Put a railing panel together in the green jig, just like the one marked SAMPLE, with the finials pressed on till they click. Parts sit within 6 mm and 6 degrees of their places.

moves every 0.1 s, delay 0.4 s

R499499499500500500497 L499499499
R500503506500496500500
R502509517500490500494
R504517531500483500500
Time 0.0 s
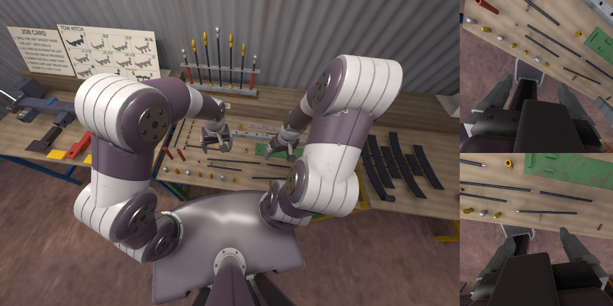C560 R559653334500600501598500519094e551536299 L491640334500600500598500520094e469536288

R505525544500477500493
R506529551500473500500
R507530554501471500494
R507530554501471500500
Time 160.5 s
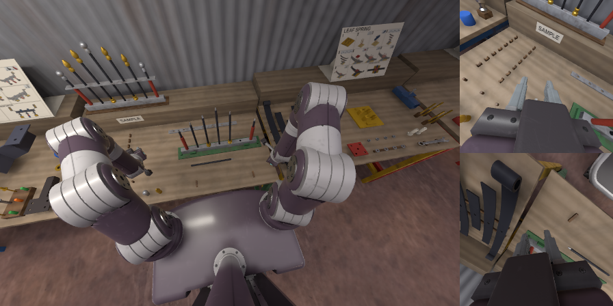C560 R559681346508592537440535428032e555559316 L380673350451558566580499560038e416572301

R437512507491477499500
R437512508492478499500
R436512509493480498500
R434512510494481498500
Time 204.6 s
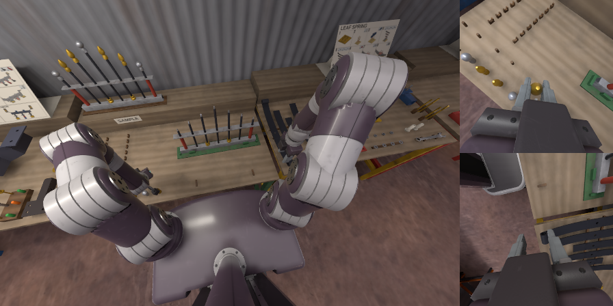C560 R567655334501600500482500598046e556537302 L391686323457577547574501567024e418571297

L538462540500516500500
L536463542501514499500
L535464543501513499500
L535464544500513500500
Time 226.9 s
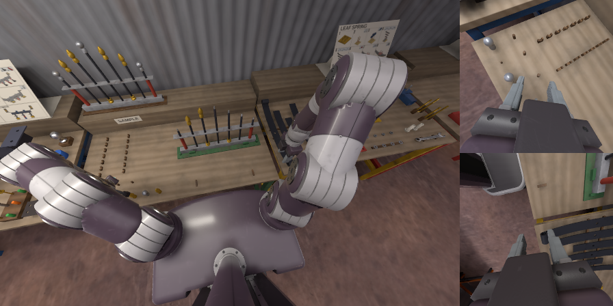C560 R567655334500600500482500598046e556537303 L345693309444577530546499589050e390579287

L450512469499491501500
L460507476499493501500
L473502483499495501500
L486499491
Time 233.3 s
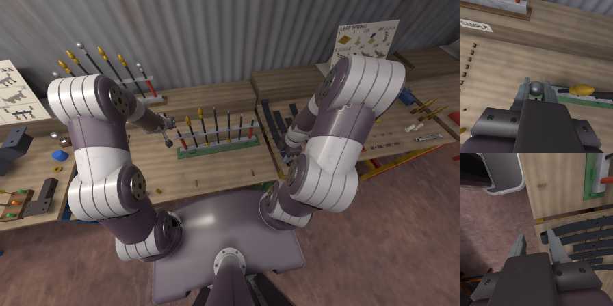C560 R567656334501600500482500598046e555538302 L430649376488577562598501518028e444546303

hold
hold
hold
hold
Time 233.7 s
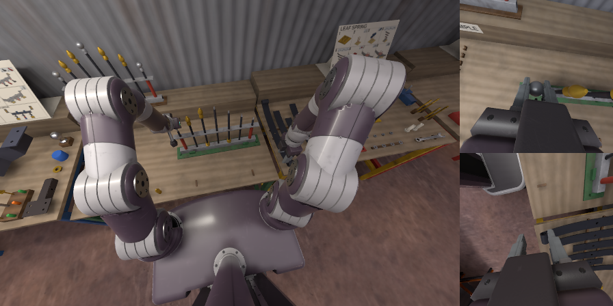C560 R567656334501600500482500598046e556538302 L434653379490577563599501515028e445549306

L499498499
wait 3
L500500499
L501502500499500500500
L501503500
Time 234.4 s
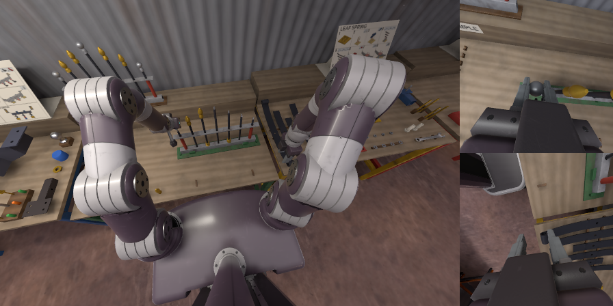C560 R567656334500600500482500598046e556538302 L434653379490577563599501515028e445549306

L500504500
L500504499
L500504499
L500504499
L500504499
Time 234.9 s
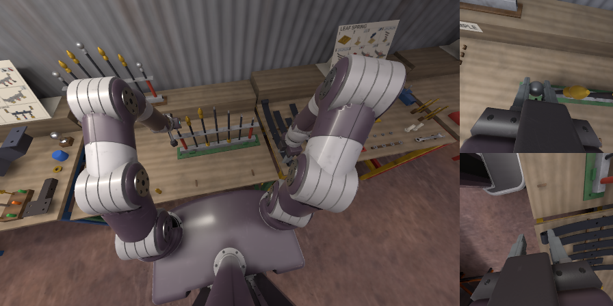C560 R567656334500600500482500598046e556538302 L434654379490578562599501515028e445550307

L500504498
L500505498
L500505499
L500504499
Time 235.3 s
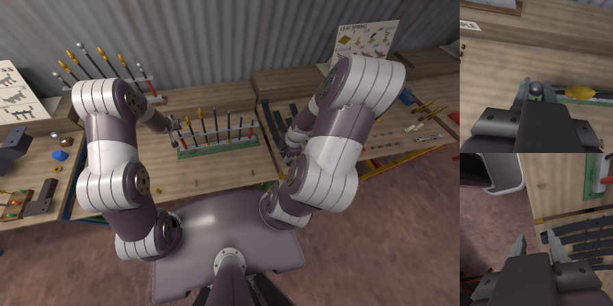C560 R567656334500600500482500598046e556538302 L434656379490578562599501515028e445551308

L500504499
L500505498
L500507498
L499509498
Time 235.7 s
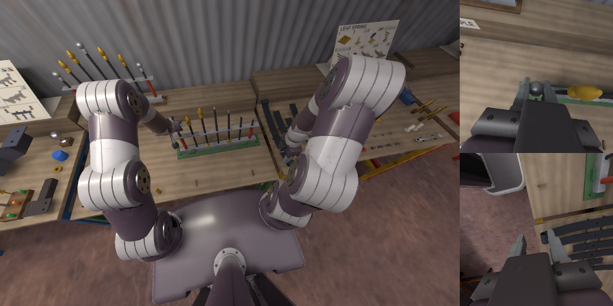C560 R567656334500600500482500598046e556538302 L434659379490578562599501515028e444553310

L499512498499500499500
L499513498
L499500500500500500500
L499500499498500500500
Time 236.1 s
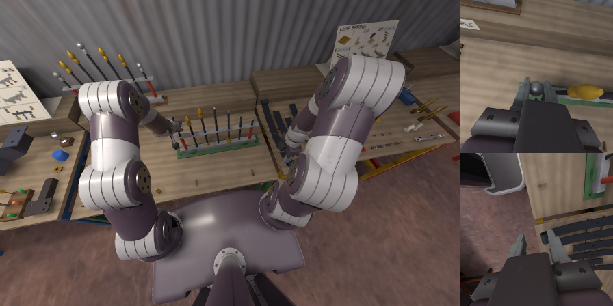C560 R566656335500600500482500598046e555538303 L434659380490577564599501515028e444554311

hold
hold
hold
hold
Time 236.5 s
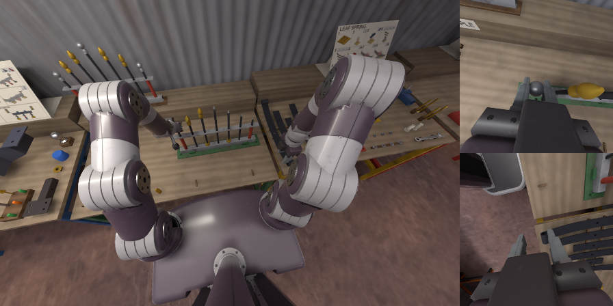C560 R566656334500600500482500598046e555538303 L434659380490576564599501515028e444554311

L500500498500500500517
L500500498499500500500
hold
hold
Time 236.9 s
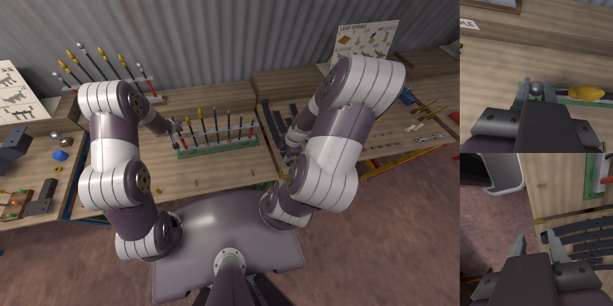C560 R567656334500600500482500598046e555538302 L434659380490577564599500515028e444554310

hold
hold
hold
L500498497
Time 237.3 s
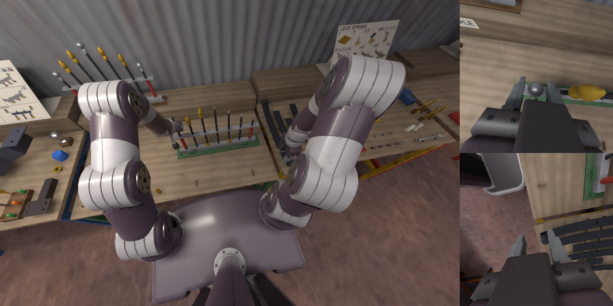C560 R567656334500600500482500598046e556538302 L434660379490577563599501515045e444554310

L500491491
L501482482
L499478473500499500500
L496482466500498500500
L489499465500496500500
L482517465499494500503
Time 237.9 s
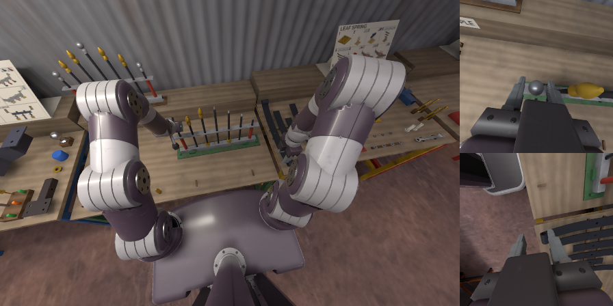C560 R567656334500600500482500598046e556538302 L434658378490577563599501515045e444552309

L477529463499492500500
L473534458500490500500
L472536455501488500500
L472537454500487500500
